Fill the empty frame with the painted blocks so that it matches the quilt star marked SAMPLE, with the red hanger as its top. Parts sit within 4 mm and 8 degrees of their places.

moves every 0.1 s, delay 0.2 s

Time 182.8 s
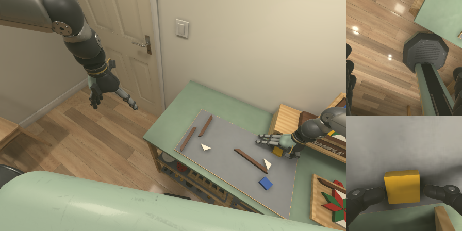C554 R632676321500600500422500563045t500468629i523602629m500531631r477603629e636569256 L441602339499600499599501483126t500576645i523426647m500426647r477426647e387498297

hold
R499498499t500506500m500496500
Rt500507500m500495500
Rm500495500
Rt500504500m500495500
Rt500498500m500499500
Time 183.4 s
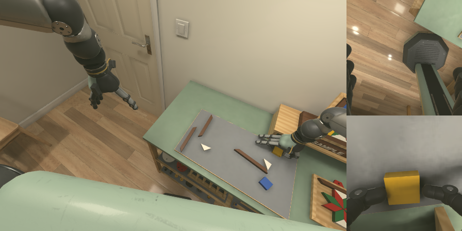C554 R632676320500600500422500563039t500471629i523602629m500528631r477603629e636569256 L441602339499600499599500483126t500576645i523426647m500426647r477426647e387498297

Rt500500499i500498502m500496498r500499501
Rt500502498i500494505m500495497r500495504
R500498499m500495498r500493506
R500494499t500503499i500494505m500495499r500494505
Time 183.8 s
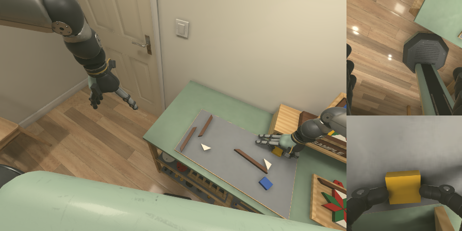C554 R632676320500600500422500563035t500472629i523602630m500525630r477602630e636569256 L441602339499600499599500483126t500576645i523426647m500426647r477426647e387498297

R499490499i500494505r500494505
R499487499t500504499i500494505r500494504
R499485498i500496503
R501485495
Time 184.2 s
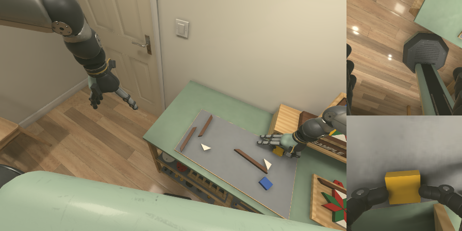C554 R632674320500600500422500563034t500472629i523594636m500524630r477595636e636568255 L441602339499600499599501483126t500576645i523426647m500426647r477426647e387498297

R503488490m500494498r500495503
R506491480500499501500r500494504
R509495471500498501500
R513498462500498500500
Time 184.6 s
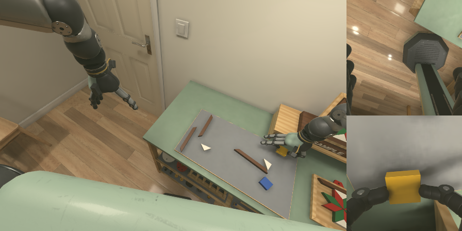C554 R633669318500600500422500563034t500473629i523592638m500525631r477590639e638566252 L441602339499600499599500483126t500576645i523426647m500426647r477426647e387498297

R515500456500498500500
R516501454500498500500
R516502454500498500500
R515502453500498500500
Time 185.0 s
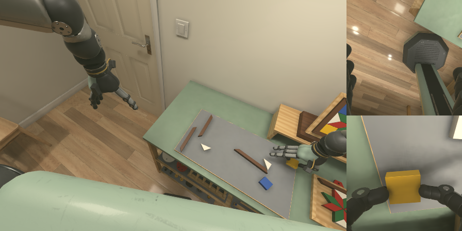C554 R639668301500600500420500561034t500473629i523592638m500525631r477585642e641562238 L441602339499600499599500483126t500576645i523426647m500426647r477426647e387498297

R515501453500497500500
R515501454
R516501454500498500500
R516501454500498500500
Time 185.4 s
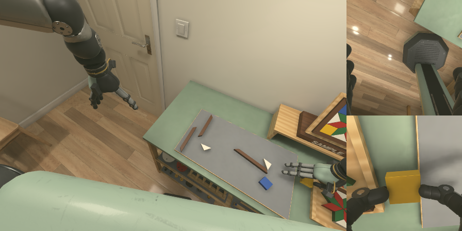C554 R646669281500600500418500558034t500473629i523592638m500525631r477585642e642555223 L441602339499600499599500483126t500576645i523426647m500426647r477426647e387498298

R515501455500498500500
R513501461500498500500
R510501467500498500500e496491484
R507500477e497495488
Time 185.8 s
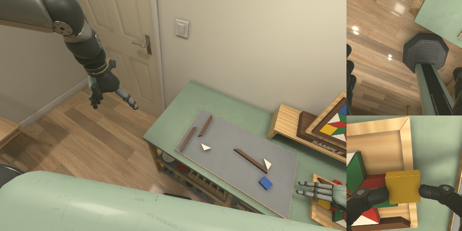C554 R653670262499600500417500555034t500473629i523592638m500525631r477585642e640547211 L441602339499600499599501483126t500576645i523426647m500426647r477426647e387498298

R504500486
R501499494500499500500
R500499497
hold
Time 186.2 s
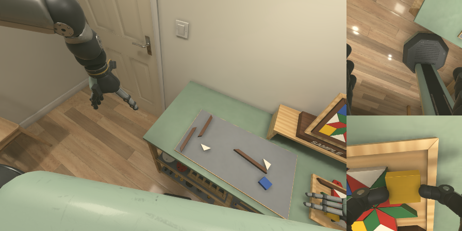C554 R656672254499600500416499554034t500473629i523592638m500525631r477585642e639545206 L441603340499600499599501483126t500576645i523426647m500426647r477426647e387498299

hold
R498503500
R498507501
R499508501
R499507500501500500500
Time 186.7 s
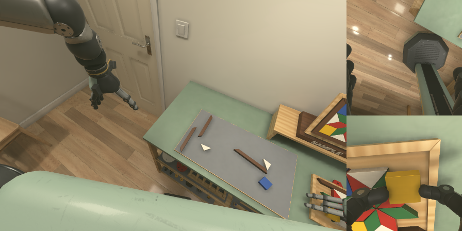C554 R656672254499600500416499553034t500473629i523592638m500525631r477585642e639545206 L441603339499600499599501483126t500576645i523426647m500426647r477426647e387498298

R499505499
R500503499
R500501499
R500501499
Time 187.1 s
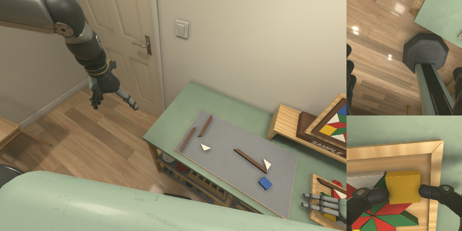C554 R656676254499600500416499553034t500473629i523592638m500525631r477585642e639546208 L441603339499600499599501483126t500576645i523426647m500426647r477426647e387498298

hold
hold
hold
Rt500502499m500497499
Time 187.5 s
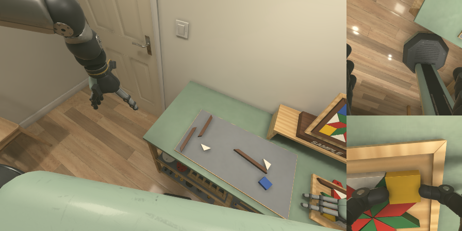C554 R657677254499600501416499553034t500473629i523592638m500525631r477585642e639547208 L441603339499600499599501483126t500576645i523426647m500426647r477426647e387498298

R499500499t500499500m500499500
Rm500501500
hold
Rt500498500i500502499m500503500r500503498
R499498500i500506495m500503500r500510493
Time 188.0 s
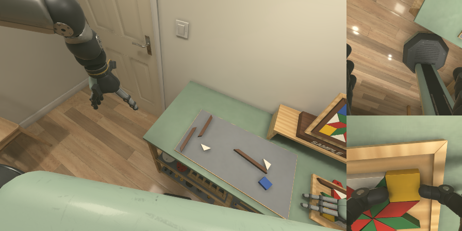C554 R657677254499600501416499554035t500472629i523592638m500525631r477585642e639547209 L441603339499600499599501483126t500576645i523426647m500426647r477426647e387498298

R499494500r500511492
R498489500r500512491
R496486502500497500500i500505496r500509493
R492485506500494500500r500507495
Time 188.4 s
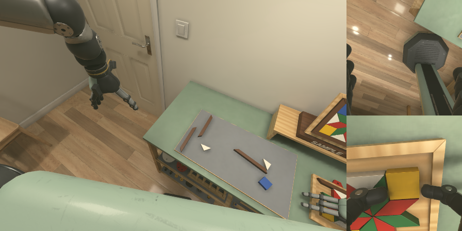C554 R657675254499600501415499553039t500471629i523594637m500528631r477594636e639547208 L441603339499600499599501483126t500576645i523426647m500426647r477426647e387498298

R483486512500488500500
R476488519500482499500i500504497
R469492526500480499500i500504497
R464495530499479500500i500504497
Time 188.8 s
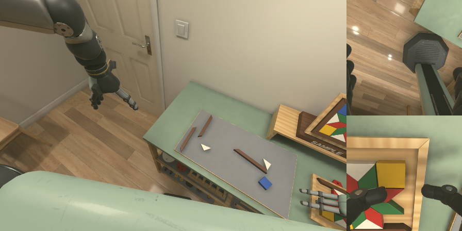C554 R652670258499600501409499542040t500470629i523596635m500528631r477602630e639545207 L441603340499600499599501483126t500576645i523426647m500426647r477426647e387498298

R462497532499478500500i500504496
R462499532500479500500i500504496
R462500532500479500500
R462500531500479499500
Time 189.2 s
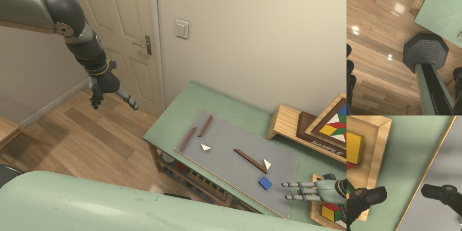C554 R637668271500600500401500511040t500470629i523600632m500528631r477602629e640548213 L441603339499600499599501483126t500576645i523426647m500426647r477426647e388498298

R462500531500479499500
R463500532500479500500
R462500533500478500500
R463500531501479500500
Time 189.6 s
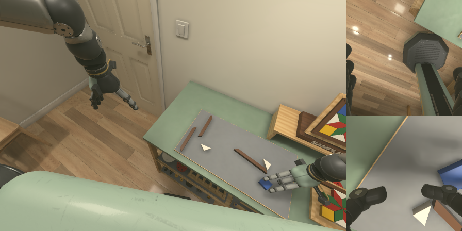C554 R621669285500600500402500479040t500470629i523602629m500528631r477602629e642556225 L441603339499600499599501483126t500576645i523426647m500426647r477426647e387498298

R462500531501479500500
R463500530500479500500
R467500528500479500500
R474500522500481499500e491510533
